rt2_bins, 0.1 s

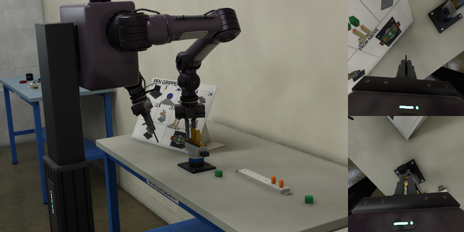R 379 18 114, -1 0 -100, 89 -45 -1, 9. L 321 235 110, 25 -23 -94, -65 -76 1, 5. Base. Camera -551 -1636 621, 45 86 -22, 88 -47 -5

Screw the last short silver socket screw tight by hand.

0 128 128 128 128 127 124 200 128 128 128 128 128 128 254 128 128 128
